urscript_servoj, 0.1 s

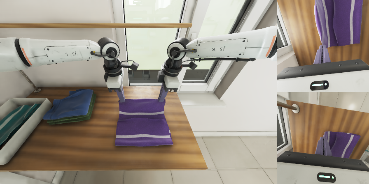R joints 112 25 -118 86 -69 68 -37, 528 -117 85, 7 7 -99, -100 -1 -7, 3. L joints 103 23 -105 85 -78 76 -31, 525 81 86, 7 -7 -99, -100 -1 -7, 3. Torso joints 274. Base. Head 0 42. Camera 154 0 469, 74 0 -67, 0 -100 0
servoj([1.9547, 0.4390, -2.0604, 1.5094, -1.2070, 1.1921, -0.6458]) # right
rq_move(250) # right
servoj([1.8019, 0.4040, -1.8253, 1.4761, -1.3683, 1.3326, -0.5332]) # left
rq_move(250) # left
set_torso([0.274])
set_base([0.000, 0.000, 0.0000])
set_head([0.0001, 0.7336])

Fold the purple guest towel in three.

servoj([2.0135, 0.4840, -2.0589, 1.6332, -1.2316, 1.1821, -0.5691]) # right
rq_move(255) # right
servoj([1.8446, 0.4468, -1.8185, 1.5981, -1.3835, 1.3319, -0.4519]) # left
rq_move(255) # left
set_head([-0.0022, 0.7327])
